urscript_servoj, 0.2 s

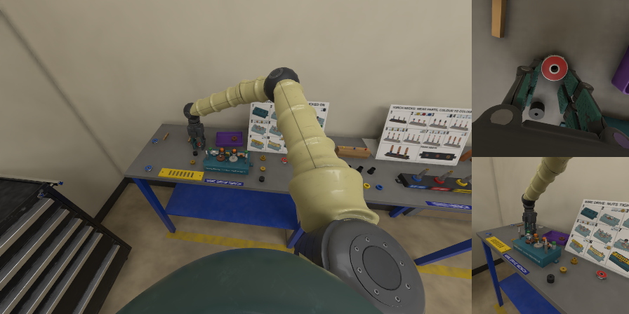R joints 102 36 51 76 -71 -63 -106, 886 -312 20, -1 0 -100, -67 -74 0, 38. Torso joints 700. Base. Head -35 45. Camera 116 -47 701, 58 -41 -71, -57 -82 0
servoj([1.7748, 0.6329, 0.8927, 1.3208, -1.2378, -1.0935, -1.8576])
rq_move(168)
set_torso([0.700])
set_base([0.000, 0.000, 0.0000])
set_head([-0.6107, 0.7857])

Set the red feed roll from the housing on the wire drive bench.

servoj([1.7697, 0.6334, 0.8954, 1.3172, -1.2314, -1.0955, -1.8637])
rq_move(133)
set_base([0.000, 0.000, -0.0001])
